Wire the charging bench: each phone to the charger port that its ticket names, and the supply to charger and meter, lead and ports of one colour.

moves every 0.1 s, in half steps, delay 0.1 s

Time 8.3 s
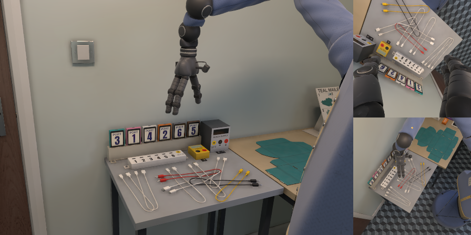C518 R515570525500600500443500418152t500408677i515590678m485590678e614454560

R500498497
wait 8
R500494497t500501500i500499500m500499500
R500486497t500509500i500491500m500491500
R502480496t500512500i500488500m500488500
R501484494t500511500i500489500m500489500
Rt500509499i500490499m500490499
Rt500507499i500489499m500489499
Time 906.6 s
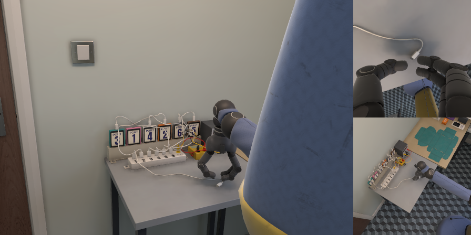C518 R548633502500600500598500479019t500479658i515520660m485520660e600592385

R497492495500564500500
R499494498500546500500
R499494498500530500500
R498494497500516500500
hold
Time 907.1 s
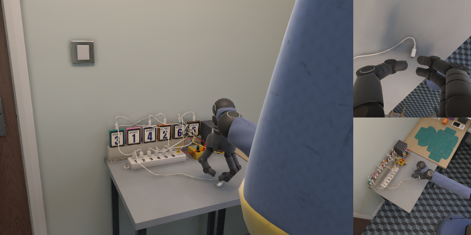C518 R547632502500600500583500444019t500479658i515520660m485520660e603592388

hold
R502498499
hold
hold
hold
R506502505502504499500
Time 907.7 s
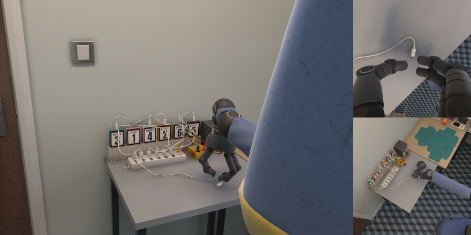C518 R548632502500600499582500443019t500479658i515520660m485520660e603592388

R515510514502506499500
R523520523500508500500
R525526524500508500500
R517528517502508499500
R510526510
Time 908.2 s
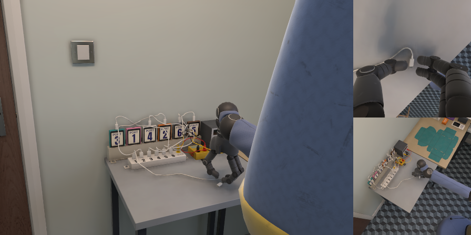C518 R553638507500600500578499438019t500479658i515520660m485520660e602591389

R504522502
R502516499
R500510497
R500504497500502500500
hold
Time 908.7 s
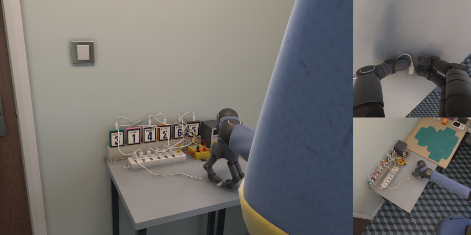C518 R553643508501600500578499437019t500479658i515520660m485520660e601592389

R499498498
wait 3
R499498496
R498504497500502500500
R497508495
R498512497t500500501
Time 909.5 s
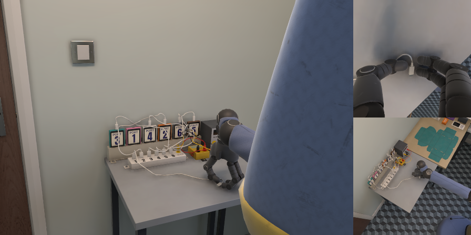C518 R553644508500600500577500436018t500479658i515520659m485520659e601591389

R499510496t500504501i500496501m500496501
hold
hold
Rt500503501i500496501m500496501
Ri500496501m500496501
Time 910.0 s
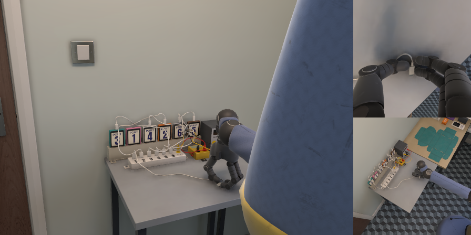C518 R553644508501600500577500436010t500483658i515516659m485516659e601591389

R499508496t500502501
Rt500501500i500499500m500499500
Rt500504497i500497498m500497498
Rt500507496i500495497m500494497
Rt500507497i500494498m500493498
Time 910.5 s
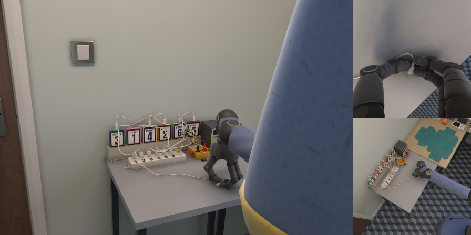C518 R553644508501600500577499436004t500486656i515512658m485513658e600592389

hold
R499506498t500504498i500497499m500495499
R499508498t500502500i500498500m500496500
Rt500500501i500500501m500498501
hold
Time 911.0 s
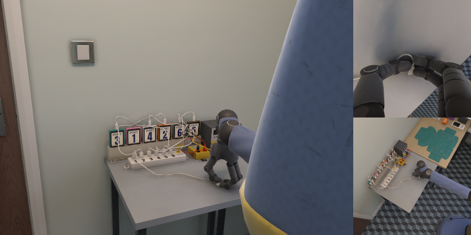C518 R553644508501600500577499436003t500486656i515511658m485513658e600591389

R500510497
hold
Rt500502500i500499500m500497500
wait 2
R500508497t500503499i500498500m500496500
R500506497
R500500497t500504498i500497499m500495499
R500496497
R500490497t500505498i500496499m500494498
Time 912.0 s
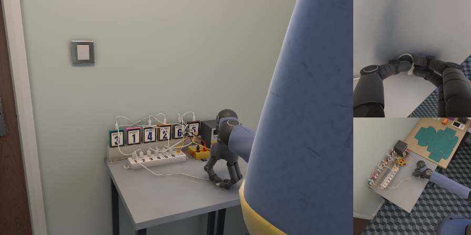C518 R553644508501600499577499436003t500487656i515511658m485512659e601592389

R499482496t500503500i500498500m500496500
Rt500501501i500500501m500498500
Ri500499500m500497499
Rt500502499i500498499m500496498
Rt500503499i500497499
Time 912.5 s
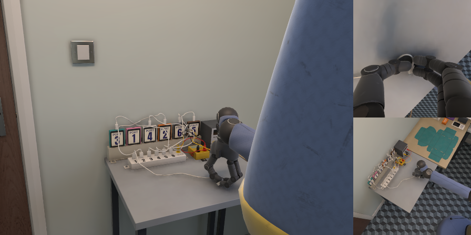C518 R553642507501600500577499436002t500487657i515511659m485512660e601591389

hold
Rt500504499i500497499m500495498
Rt500504498i500496498m500494497
R499496498t500505498
Ri500495497m500493496
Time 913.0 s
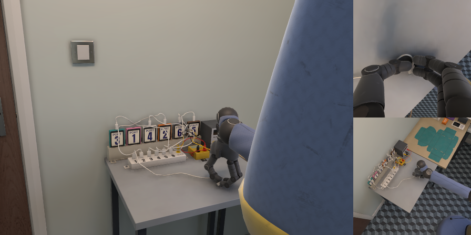C518 R553642508500600500577499436001t500488657i515510660m485512661e601591389

Rt500506497
Ri500495497m500492496
R500498497t500507497i500494497
R500502497
R500504497t500506497i500496497m500493496
Rt500500499i500501499m500498498
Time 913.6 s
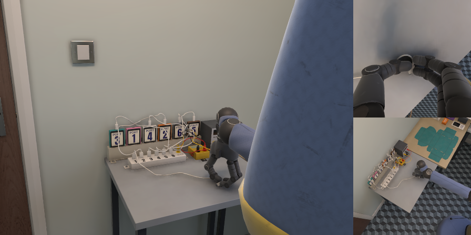C518 R553642508500600500577499436000t500488657i515510660m485512661e601591389

Rt500493501i500508500m500505499
Rt500491501i500509500m500507499
Rt500490502i500509501m500508500
Rt500495500m500505500
Rt500499500i500502500m500502500
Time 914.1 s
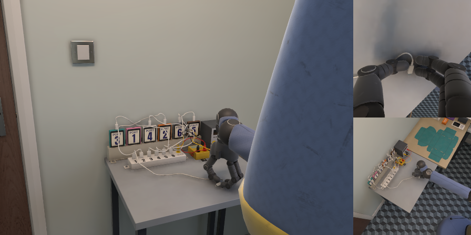C518 R553643508500600500577499436017t500479659i515519660m485519660e601592389

hold
hold
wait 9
R499496496507520507500
R500496493514538512500
R500498490515530514500
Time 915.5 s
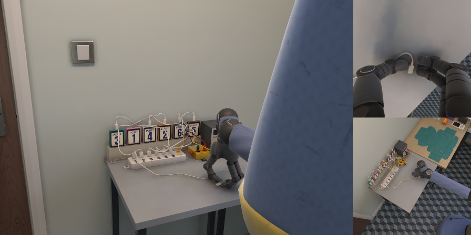C518 R552643508497600503571504430018t500479658i515520660m485520660e599592384

R501498494514512512500
R500498497509502506500
hold
hold
hold
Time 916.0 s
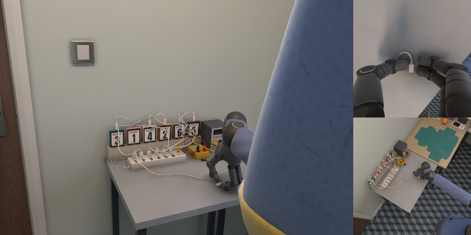C518 R553643507491599511563514424018t500479658i515520660m485520660e594593377

hold
hold
R502500499501498502500
R502504503501492502500
R501508504500490500500
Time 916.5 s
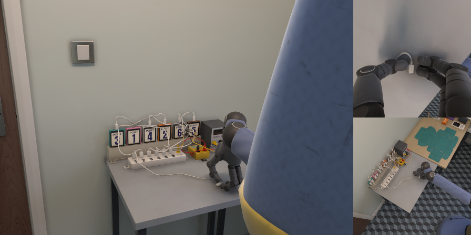C518 R553643507490599511564515425018t500479658i515519659m485520659e593593377

Rm500500501
R501508502t500506500i500497501m500497501
hold
Ri500497502m500497502
Ri500498502m500497502
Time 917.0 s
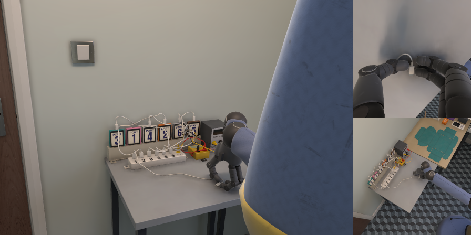C518 R553643508491599510567514427009t500484658i515516658m485516658e593593378

Rt500501500i500498502
Rt500500499i500501501m500501501
Rt500504497i500499500m500499500
R499508498t500507496i500497499m500497499
Rt500507496i500496499m500496499
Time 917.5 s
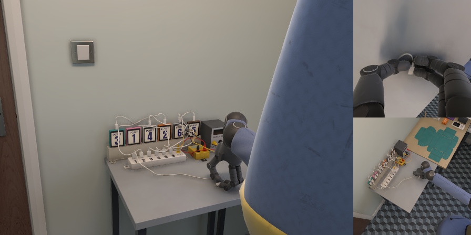C518 R553643508491599510567514427005t500486657i515514658m485514658e593593378

hold
Rt500502500i500499501m500497501
Rt500500501i500501501m500499501
Rt500499502i500501502m500500502
R500508497t500500501
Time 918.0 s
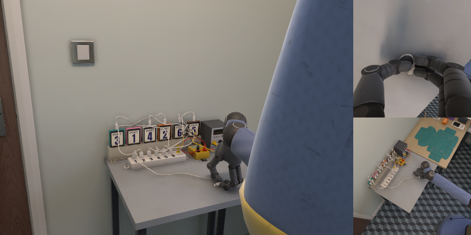C518 R553643508490599510567514427004t500487657i515513657m485514658e592593378

hold
hold
hold
R499506498499504498500t500497500i500503502m500502502
R496504498490526493500t500493501i500506502m500505502
R494504499481548487500t500493501i500507502m500506502
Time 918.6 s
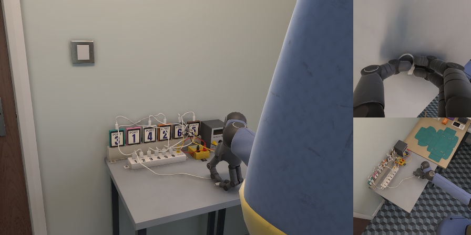C518 R553644508492599509565512425005t500485658i515513658m485514658e596593382

R497504500482546488500t500494501i500508503m500506503
R499502498491524494500i500507503m500506503
R499502496i500506503
Rt500497502i500506503m500504503
Ri500505503m500504503
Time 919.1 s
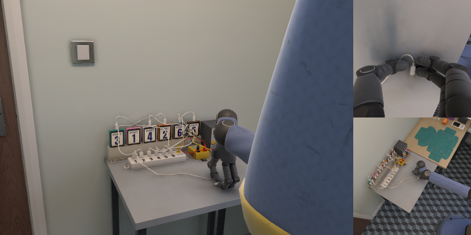C518 R552644509500600501545501411017t500480658i515519659m485519659e602591392

Rm500504503
Ri500504503
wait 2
Rt500498502
R499506496i500503503
R499508496t500504501i500497502m500497502
Rt500505500i500496500m500496500
Ri500495500m500495500
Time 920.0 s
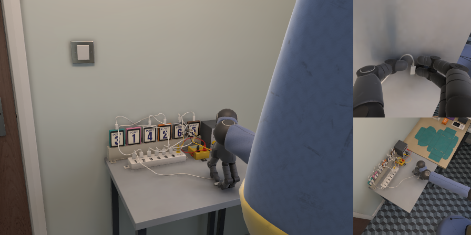C518 R552643508500600501545501411017t500480659i515520660m485519660e602591392

Rt500504500i500495500m500495500
Rt500503500i500495500
Rt500501498i500498499m500498499
Rt500505497i500496498m500496498
Rt500507496i500495498m500494497
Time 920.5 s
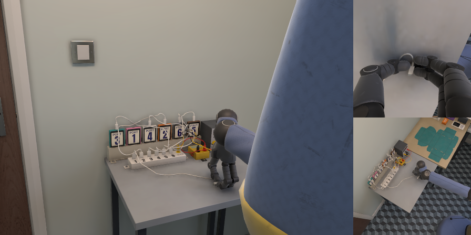C518 R552644508500600501545501411006t500485657i515513658m485514659e602591392

Rm500494498
R500504497t500506498i500495499
R500506497t500505498i500496499
Rt500502500i500498500m500496500
R500508497t500500501i500500501m500498501
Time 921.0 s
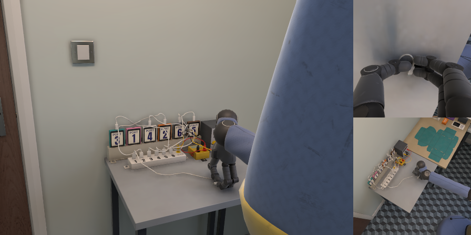C518 R552644508500600501545501411003t500487656i515512658m485513658e602591392

hold
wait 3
Rt500502499i500499500m500497500
R500506497
Rt500503499i500498500m500496500
hold
